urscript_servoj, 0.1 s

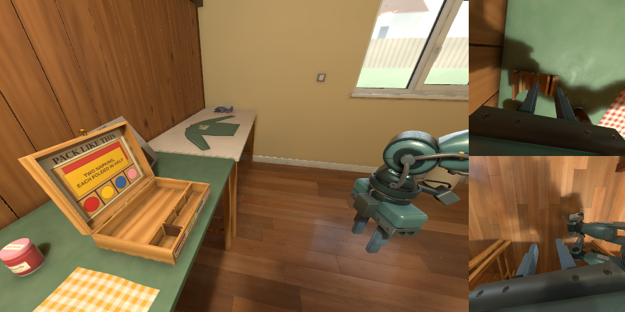R joints -23 126 20 124 -64 67 -48, 358 -300 174, -1 1 -100, -100 0 1, 36. L joints 94 114 -94 59 -91 90 -65, 102 775 104, 0 -1 -100, -19 -98 1, 31. Torso joints 350. Base. Camera 120 -3 507, 88 -3 -46, -4 -100 0
servoj([-0.4007, 2.2004, 0.3527, 2.1565, -1.1172, 1.1736, -0.8393]) # right
rq_move(172) # right
servoj([1.6426, 1.9861, -1.6335, 1.0310, -1.5875, 1.5640, -1.1427]) # left
rq_move(184) # left
set_torso([0.350])
set_base([0.000, 0.000, 0.0000])

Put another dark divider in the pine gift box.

servoj([-0.4019, 2.2001, 0.3515, 2.1575, -1.1190, 1.1722, -0.8387]) # right
servoj([1.6325, 1.9040, -1.6406, 0.7938, -1.5804, 1.5523, -1.2209]) # left
